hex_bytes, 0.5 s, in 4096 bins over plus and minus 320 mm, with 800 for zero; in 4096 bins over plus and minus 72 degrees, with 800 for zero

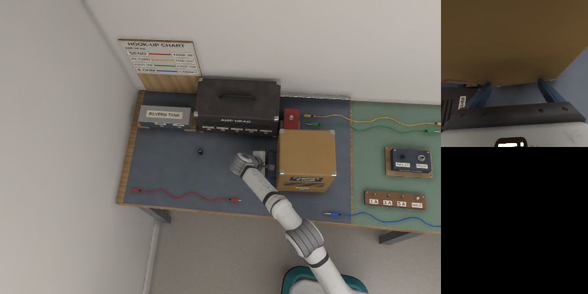R 79 1528 483, 59 78 21, -6 30 -95, 100. Base. Camera 1609, -9 93 35, 100 10 0

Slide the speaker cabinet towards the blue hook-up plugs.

85280184F80180780F174800800800
